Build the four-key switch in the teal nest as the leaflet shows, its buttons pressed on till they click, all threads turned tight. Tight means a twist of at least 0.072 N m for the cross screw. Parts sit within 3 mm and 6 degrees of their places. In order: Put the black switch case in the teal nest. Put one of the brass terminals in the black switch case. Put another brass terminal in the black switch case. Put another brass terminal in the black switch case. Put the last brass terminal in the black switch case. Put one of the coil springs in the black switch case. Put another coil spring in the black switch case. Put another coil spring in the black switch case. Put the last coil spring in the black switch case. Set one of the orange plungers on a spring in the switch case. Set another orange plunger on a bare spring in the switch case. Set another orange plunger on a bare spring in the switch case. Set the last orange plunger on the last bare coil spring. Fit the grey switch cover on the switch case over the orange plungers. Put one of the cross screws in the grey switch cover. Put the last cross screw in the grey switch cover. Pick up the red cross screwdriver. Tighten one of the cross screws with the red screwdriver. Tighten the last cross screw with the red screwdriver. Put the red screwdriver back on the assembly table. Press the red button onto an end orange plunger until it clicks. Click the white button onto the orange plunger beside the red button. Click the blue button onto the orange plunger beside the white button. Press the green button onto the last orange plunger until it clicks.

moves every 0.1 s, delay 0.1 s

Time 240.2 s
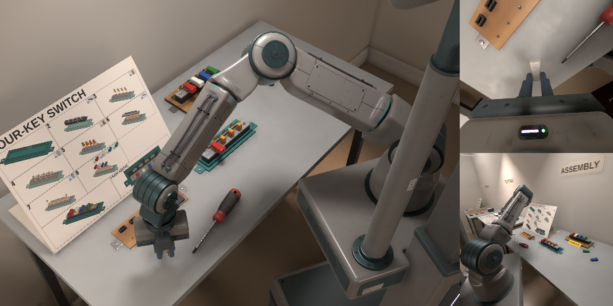C549 R466761405500600499599500513016e521667464

R519492558500546499500e530472528
R518493554500547500500e530473522
R518493552501547500500
R517493550501546499500
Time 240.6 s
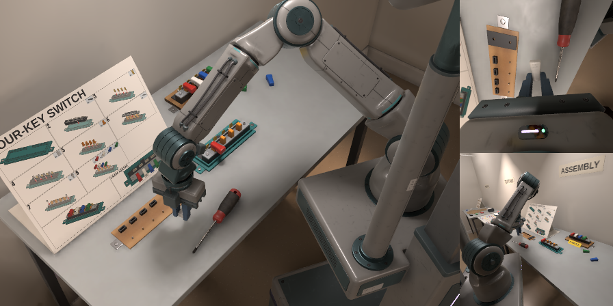C549 R474757429500600499587499450016e534655475

R517493550500546499500
R516493551500547500500
R517493552500547500500
R518493553500546500500
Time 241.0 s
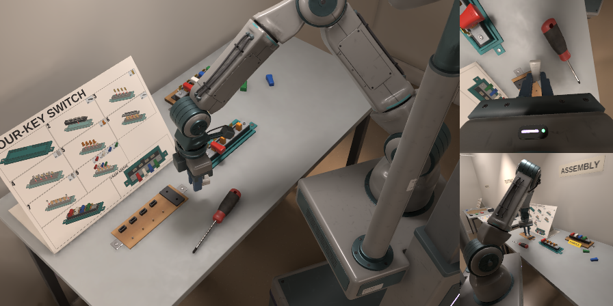C549 R481755449501600499538499407016e545645479

R518493555500546500500e525486508
R520493559500546499500
R520494561500544499500
R519501556501537500500
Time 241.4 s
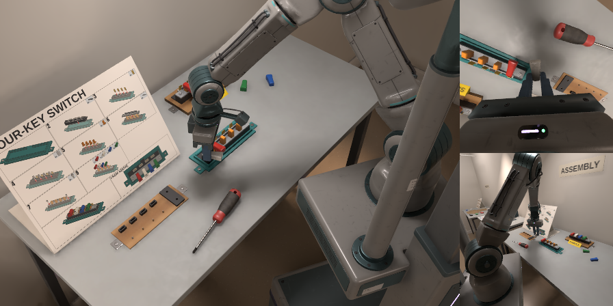C549 R489752472501600499473499404016e556639482

R516508547501528500500
R510513530500517500500
R504514515500508500500
R501509504
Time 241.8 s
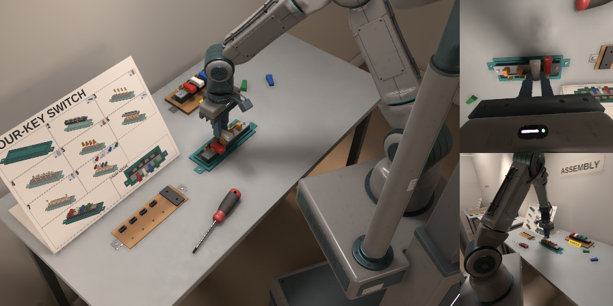C549 R495754491501600499436500424016e561638485

R501504500
R501501500500500500500
R500500500
hold
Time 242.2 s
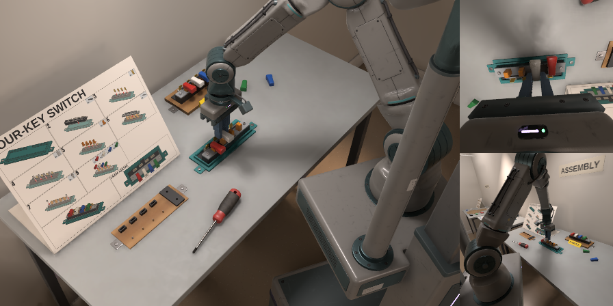C549 R496757492501600499434500425016e560639486

hold
hold
R500501500
R501502500500498500500
R501503500
